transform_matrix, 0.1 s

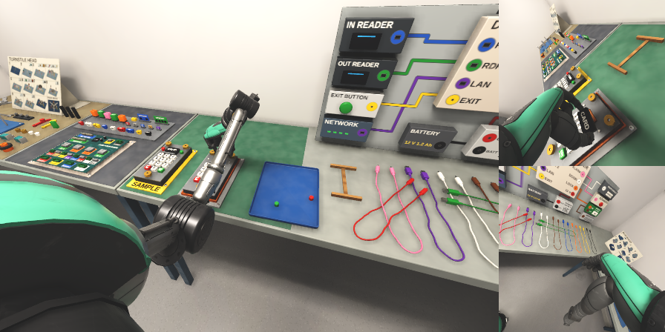R 289 -398 362, -1 1 -100, 94 -34 -1, 96, tips 15 -12 123, 21 106 124, 4 106 125, -13 107 122, -28 104 102. L 534 455 88, 2 2 -100, 11 -99 -2, 32, tips 15 -13 124, 15 -75 125, 6 -45 62, -10 -43 56, -22 -41 51. Base. Camera 97 47 505, 64 43 -64, 54 -84 -3
right matrix: 0.337 0.942 -0.010 0.289 0.942 -0.336 0.006 -0.398 0.003 -0.011 -1.000 0.362; gripper: 0.096; thumb: 0.015 -0.012 0.123; index: 0.021 0.106 0.124; middle: 0.004 0.106 0.125; ring: -0.013 0.107 0.122; little: -0.028 0.104 0.102
left matrix: 0.993 0.114 0.021 0.534 0.114 -0.993 0.020 0.455 0.023 -0.018 -1.000 0.088; gripper: 0.032; thumb: 0.015 -0.013 0.124; index: 0.015 -0.075 0.125; middle: 0.006 -0.045 0.062; ring: -0.010 -0.043 0.056; little: -0.022 -0.041 0.051
base: 0.000 0.000 0.000

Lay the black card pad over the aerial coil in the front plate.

right matrix: 0.336 0.942 -0.010 0.289 0.942 -0.336 0.007 -0.398 0.003 -0.011 -1.000 0.362
left matrix: 0.970 0.243 0.012 0.530 0.242 -0.970 0.030 0.474 0.019 -0.026 -0.999 0.083; gripper: 0.017; thumb: 0.016 -0.029 0.123; index: 0.016 -0.061 0.123
